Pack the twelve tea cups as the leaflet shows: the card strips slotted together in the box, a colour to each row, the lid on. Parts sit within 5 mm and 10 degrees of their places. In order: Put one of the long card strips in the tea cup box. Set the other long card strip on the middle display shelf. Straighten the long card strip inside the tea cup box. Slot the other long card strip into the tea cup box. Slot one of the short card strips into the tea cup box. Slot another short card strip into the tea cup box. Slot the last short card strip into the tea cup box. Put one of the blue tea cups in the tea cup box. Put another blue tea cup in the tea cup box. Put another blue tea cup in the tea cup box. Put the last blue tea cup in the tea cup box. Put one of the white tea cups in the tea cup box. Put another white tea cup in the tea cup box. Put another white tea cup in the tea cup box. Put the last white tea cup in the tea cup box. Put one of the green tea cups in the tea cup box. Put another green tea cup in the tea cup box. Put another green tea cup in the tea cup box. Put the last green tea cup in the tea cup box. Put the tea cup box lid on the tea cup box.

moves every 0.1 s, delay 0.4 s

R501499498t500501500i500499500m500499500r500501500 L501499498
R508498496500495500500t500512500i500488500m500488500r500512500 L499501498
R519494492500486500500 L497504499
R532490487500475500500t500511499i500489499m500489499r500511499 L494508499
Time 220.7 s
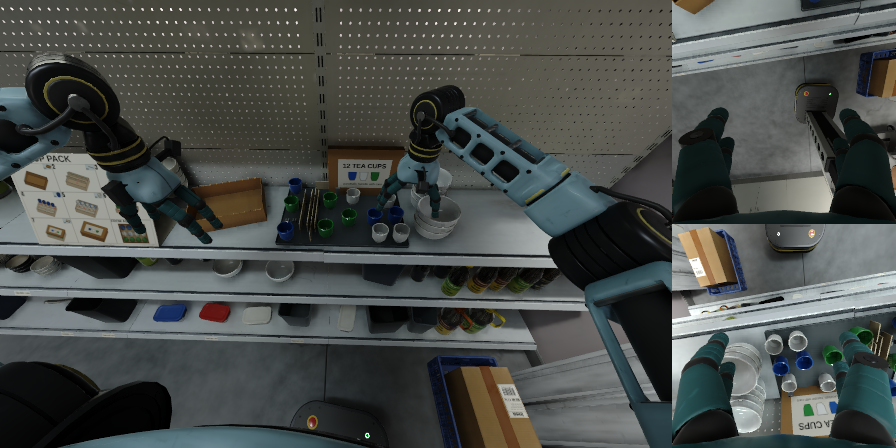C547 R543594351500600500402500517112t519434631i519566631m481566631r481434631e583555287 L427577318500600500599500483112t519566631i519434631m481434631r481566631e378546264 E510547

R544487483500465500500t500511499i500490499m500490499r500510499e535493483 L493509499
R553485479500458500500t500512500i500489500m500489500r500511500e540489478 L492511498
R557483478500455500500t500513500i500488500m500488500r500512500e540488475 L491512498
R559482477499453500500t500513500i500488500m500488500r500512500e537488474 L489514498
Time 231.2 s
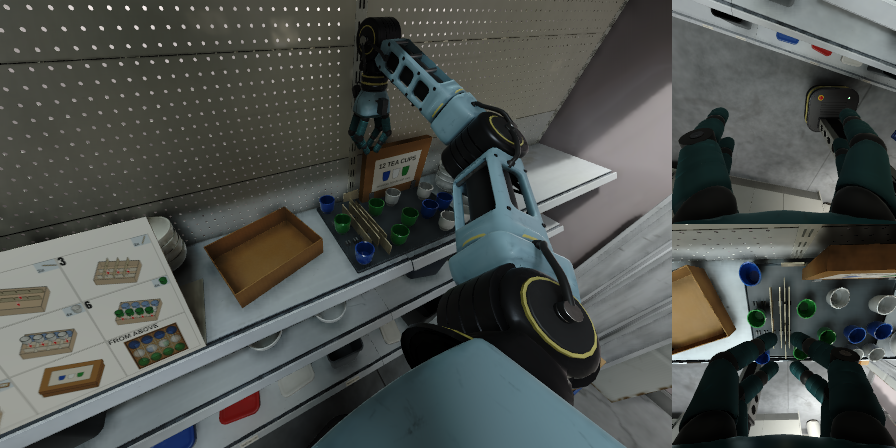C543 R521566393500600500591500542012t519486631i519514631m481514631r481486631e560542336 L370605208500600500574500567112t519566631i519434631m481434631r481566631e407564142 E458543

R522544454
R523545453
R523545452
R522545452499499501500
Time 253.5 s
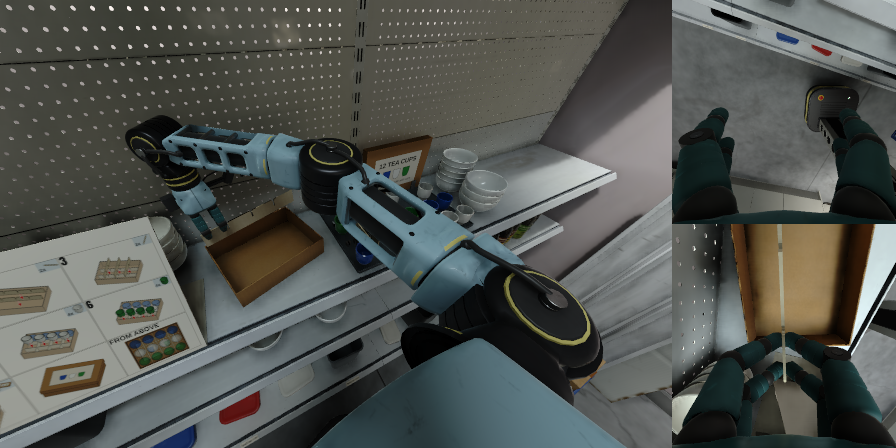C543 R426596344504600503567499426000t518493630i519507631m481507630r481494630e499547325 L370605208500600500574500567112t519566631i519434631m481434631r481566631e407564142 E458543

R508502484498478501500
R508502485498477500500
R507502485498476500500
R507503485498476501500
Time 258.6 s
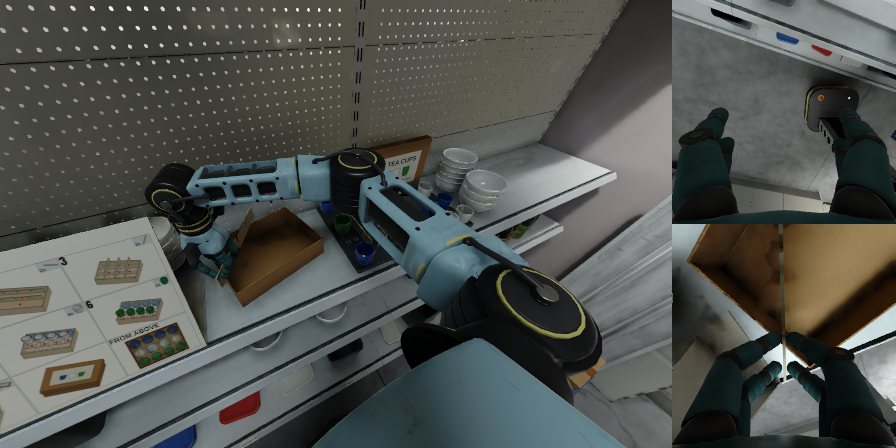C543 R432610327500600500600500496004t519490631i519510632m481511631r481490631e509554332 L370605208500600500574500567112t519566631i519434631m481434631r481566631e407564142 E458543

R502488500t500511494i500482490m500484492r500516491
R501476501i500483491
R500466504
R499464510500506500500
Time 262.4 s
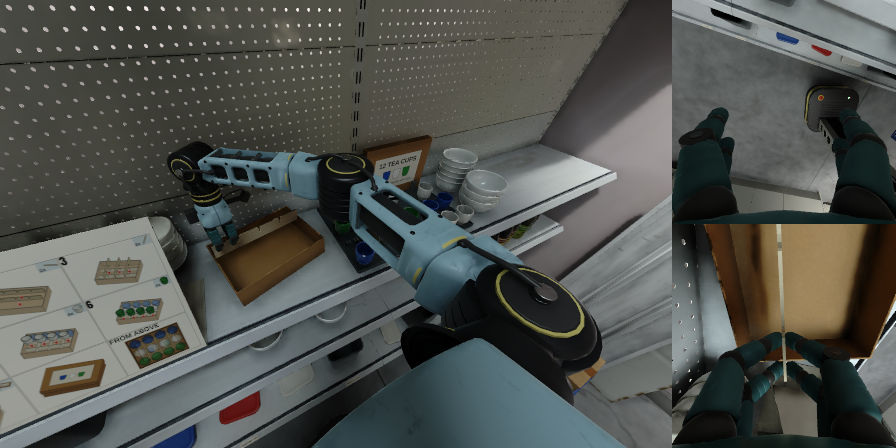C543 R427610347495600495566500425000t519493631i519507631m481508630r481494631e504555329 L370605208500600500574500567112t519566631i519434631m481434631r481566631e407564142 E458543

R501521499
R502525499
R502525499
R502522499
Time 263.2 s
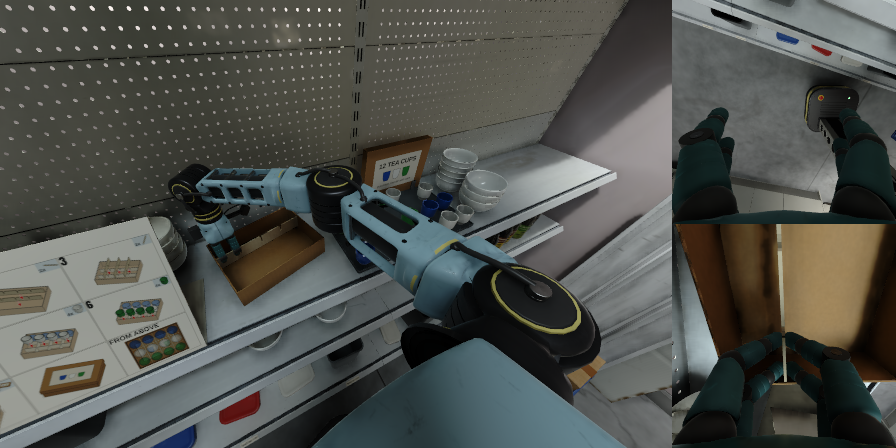C543 R426622346500600499566499425000t519493631i519507631m481508630r481494631e500560326 L370605208500600500574500567112t519566631i519434631m481434631r481566631e407564142 E458543

hold
hold
Rt500505498i500492496m500492496r500508496
Rt500499500i500500501m500501500r500500501
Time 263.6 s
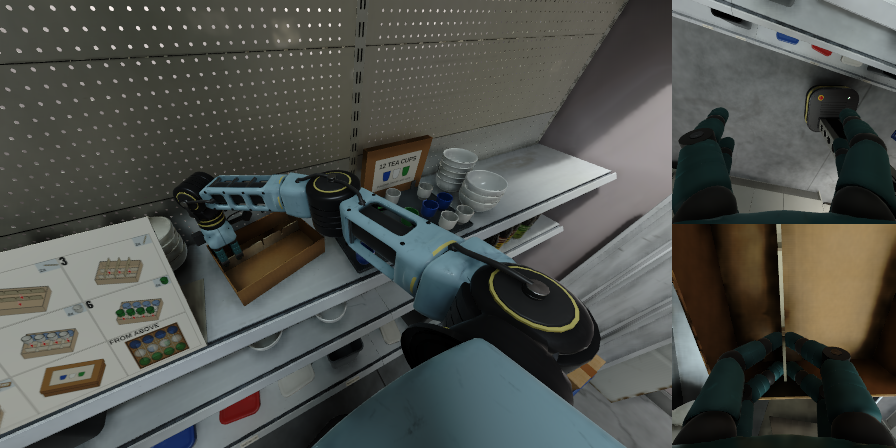C543 R426625346500600499566500425000t519493630i519507631m481508630r481494631e500561326 L370605208500600500574500567112t519566631i519434631m481434631r481566631e407564142 E458543

Rt500498500i500502500m500502500r500498500
Rt500496500i500504500m500504500r500496500
Rt500492500i500509499m500507500r500491499
Rm500507500
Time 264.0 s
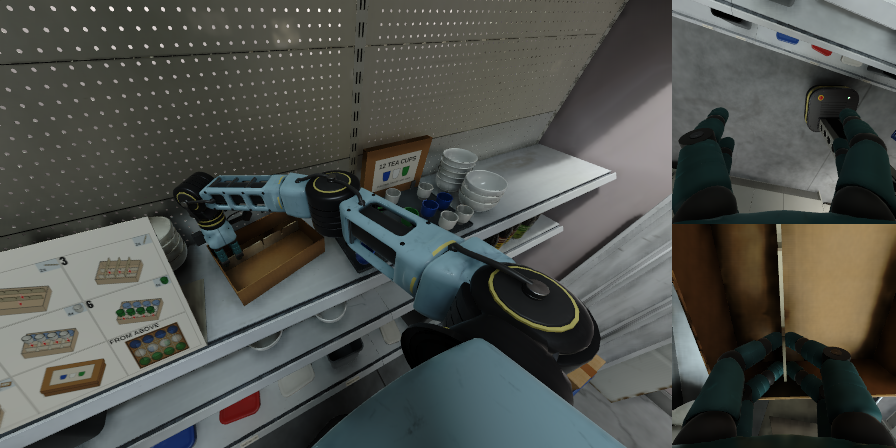C543 R426625346500600499566500425000t519493631i519507631m481508631r481494631e500561326 L370605208500600500574500567112t519566631i519434631m481434631r481566631e407564142 E458543

Rt500496500i500505500m500504500
Rr500498500
hold
hold
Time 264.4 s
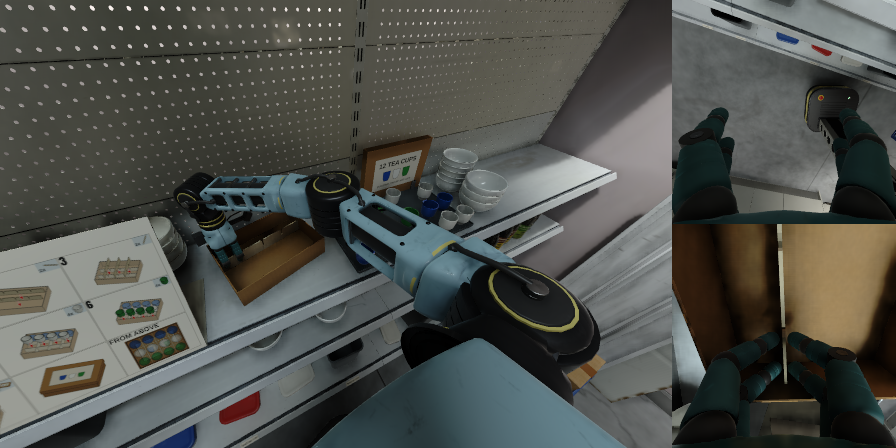C543 R426626346500600499566500425011t519486631i519513631m481514631r481488631e500562326 L370605208500600500574500567112t519566631i519434631m481434631r481566631e407564142 E458543

R502493499
R502482499
R505468501502501501500
R510455504504503503500
R522453511507504506500e534473522 Le499500501
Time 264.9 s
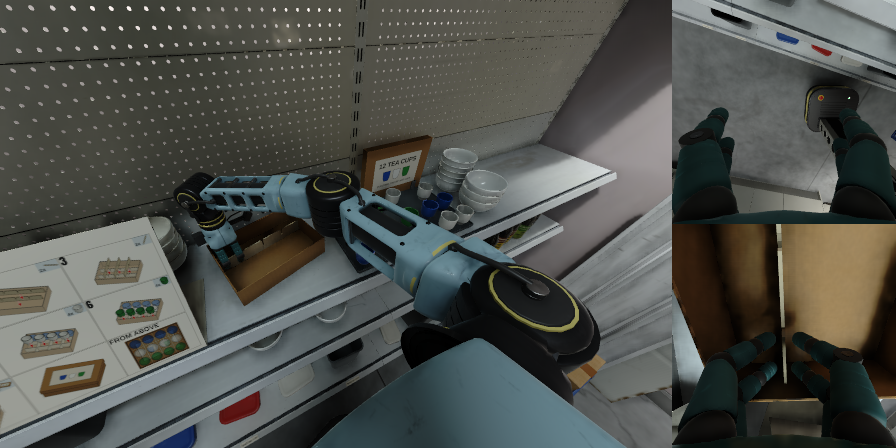C543 R426626346500600499566500425016t519484631i519516631m481516631r481484631e500562326 L370605208500600500574500567112t519566631i519434631m481434631r481566631e407564142 E458543

R537459521510505508500
R552471529512506509500
R561484534512507509500
R566493536512507509500
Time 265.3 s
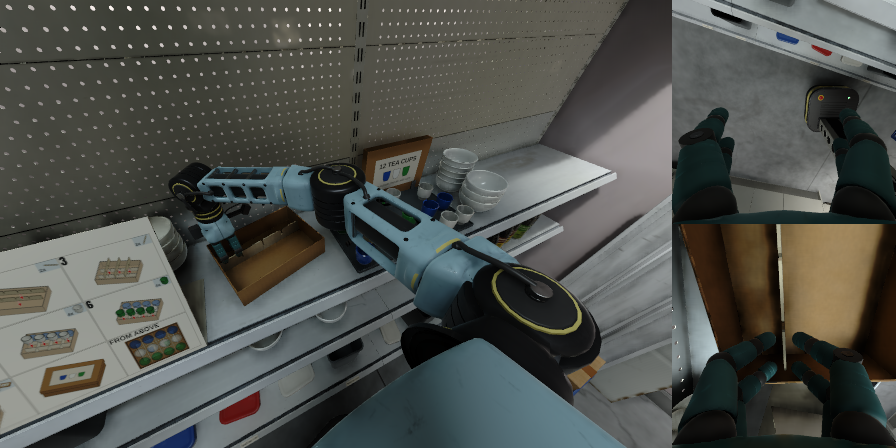C543 R427618347499600501565502424016t519484631i519517631m481516631r481484631e503558328 L370605208500600500574500567112t519566631i519434631m481434631r481566631e407564142 E458543

R567498537512507509500
R567499538513507509500
R567500538514507509500
R567500537514507508500
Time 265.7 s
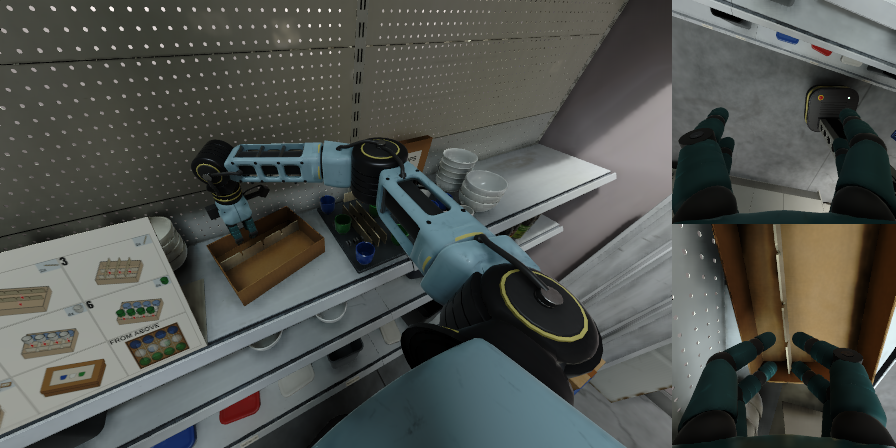C543 R440607355490599514559517421016t519484631i519517631m481516631r481484631e522551337 L370605208500600500574500567112t519566631i519434631m481434631r481566631e407564142 E458543

R566500537514507508500
R566500537514507508500
R565501537514507507500
R566501537513507506500
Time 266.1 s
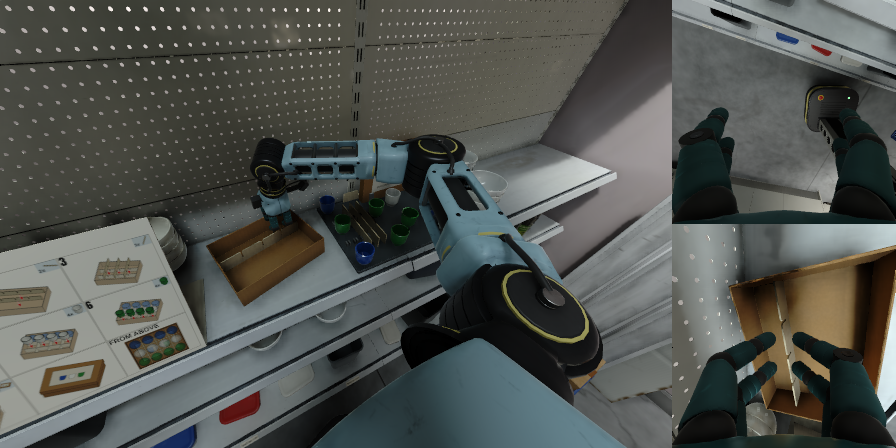C543 R460607367481594529551534421016t519484631i519517631m481516631r481484631e546552340 L370605208500600500574500567112t519566631i519434631m481434631r481566631e407564142 E458543

R565500538510505504500
R565500538506503503500
R565500538
R562500536
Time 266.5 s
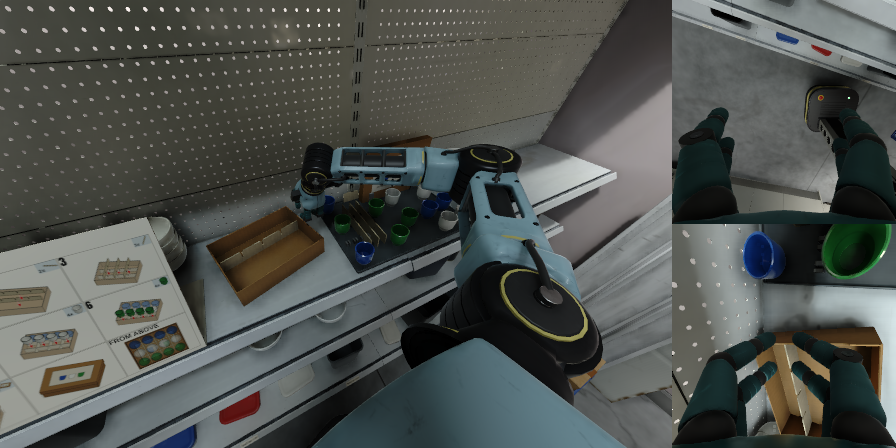C543 R480607380475586544541550424016t519484631i519517631m481516631r481484631e567554335 L370605208500600500574500567112t519566631i519434631m481434631r481566631e407564142 E458543

R557500533501501500500
R547501527
R536502521
R524503514
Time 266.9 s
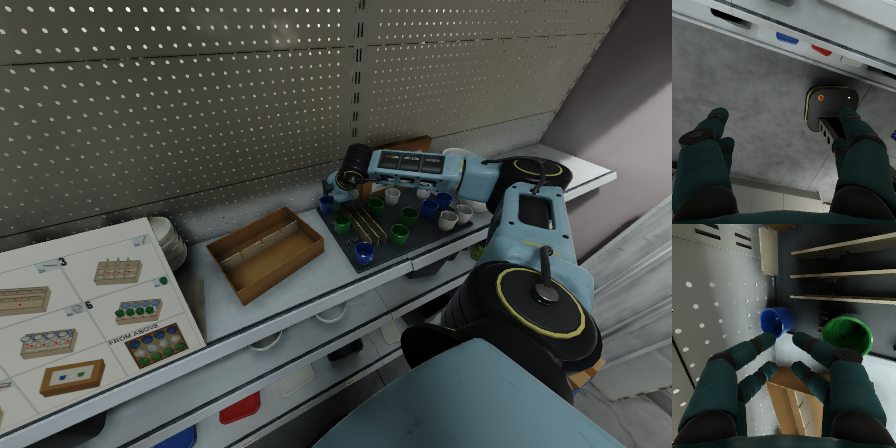C543 R500607392474581552535558427016t519484631i519517631m481516631r481484631e581556327 L370605208500600500574500567112t519566631i519434631m481434631r481566631e407564142 E458543

hold
hold
hold
hold
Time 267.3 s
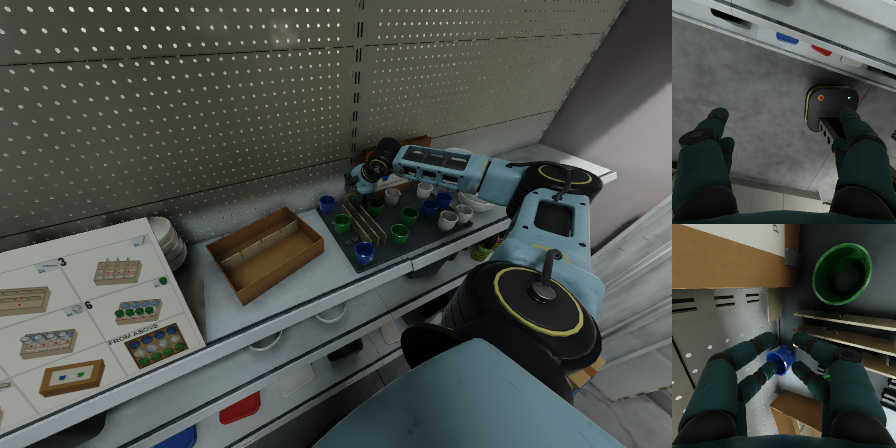C543 R515608402474581553535559427016t519484631i519517631m481516631r481484631e587556322 L370605208500600500574500567112t519566631i519434631m481434631r481566631e406564142 E458543

R501499499
hold
hold
hold
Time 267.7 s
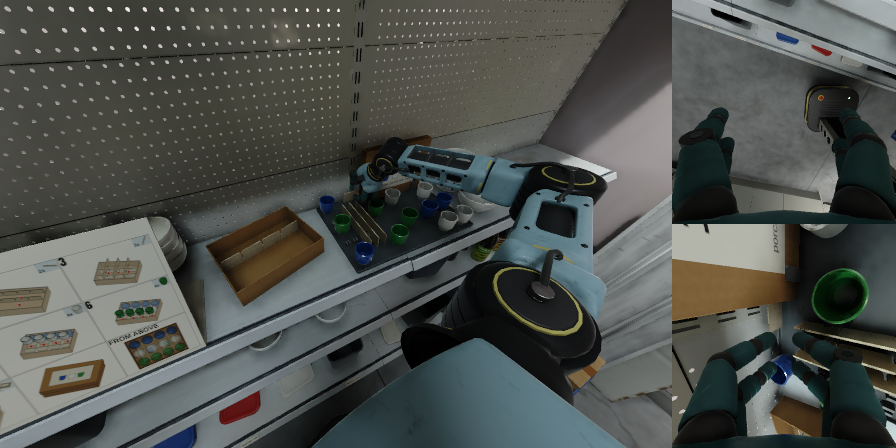C543 R519608404474581553535559427016t519484631i519517631m481516631r481484631e587556321 L370605208500600500574500567112t519566631i519434631m481434631r481566631e406564142 E458543

R500499499
R499499499
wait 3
R498502508
R496504518
R493506527
R492507531501501500500
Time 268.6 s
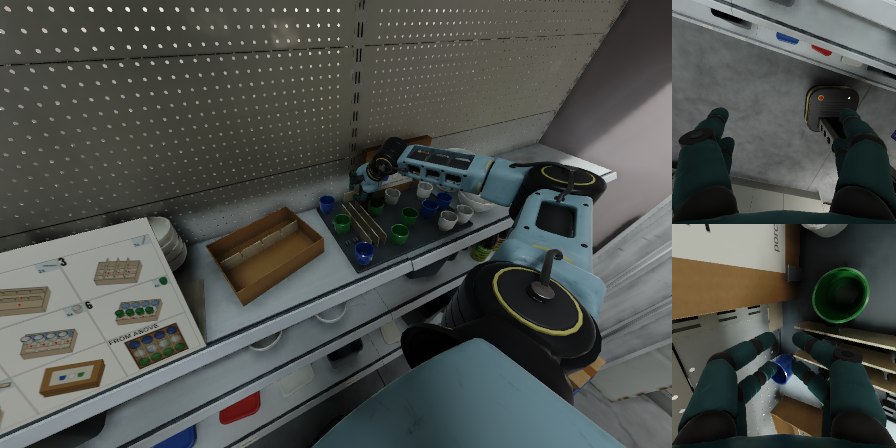C543 R518608404474581553535559427016t519484631i519517631m481516631r481484631e587556322 L370605208500600500574500567112t519566631i519434631m481434631r481566631e406564142 E458543

R491510531e473499519 Le499500500
R491514530
R492518526
R494524521
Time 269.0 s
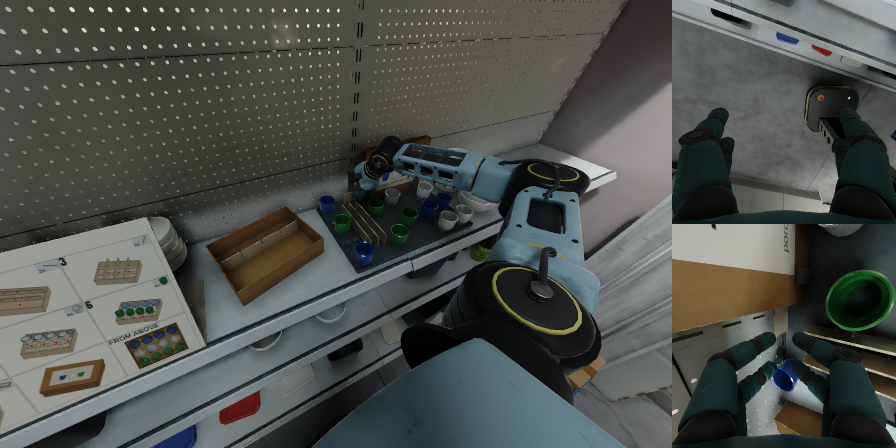C543 R517610410474581553535559427016t519484631i519517631m481516631r481484631e584556325 L370605208500600500574500567112t519566631i519434631m481434631r481566631e406564142 E458543

R495529514
R496531509
R498528504
R500521502500500500500
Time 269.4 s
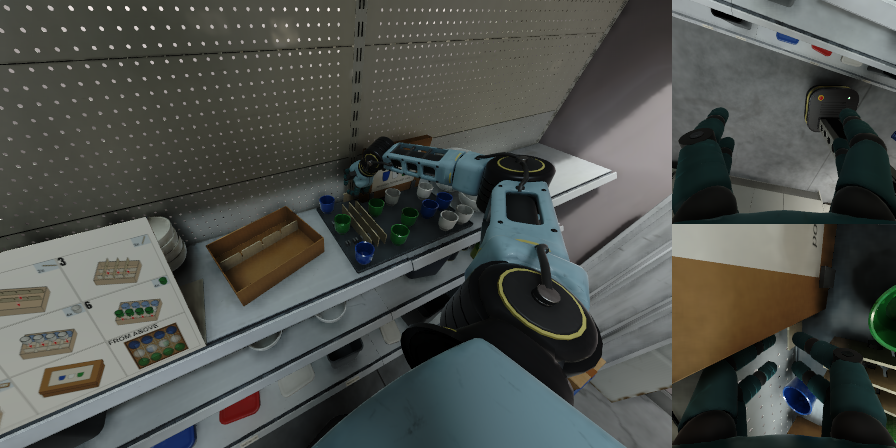C543 R514614419474581553534559427016t519484631i519517631m481516631r481484631e576556330 L370605208500600500574500567112t519566631i519434631m481434631r481566631e407564142 E458543

R500513500
hold
hold
hold
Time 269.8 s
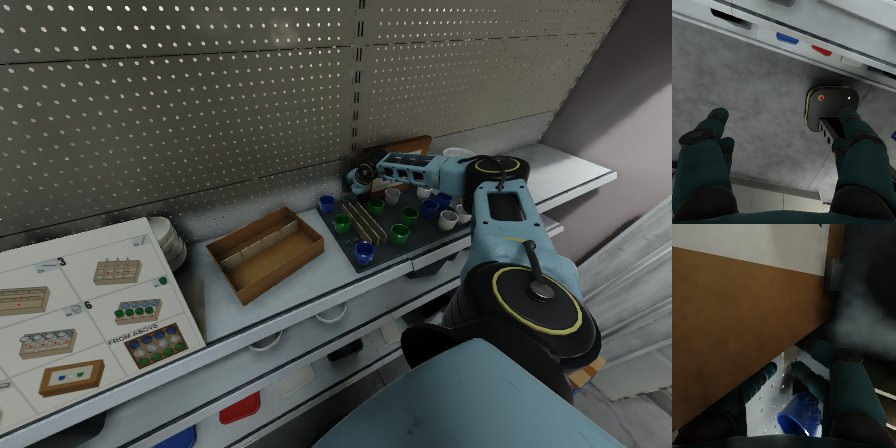C543 R512624422475581553534559427016t519484631i519517631m481516631r481484631e570558333 L370605208500600500574500567112t519566631i519434631m481434631r481566631e407564142 E458543

hold
Rt500504500i500494499m500496500r500504500
hold
Rt500504500m500496500r500504500
Rt500504500i500496500m500496500r500504500
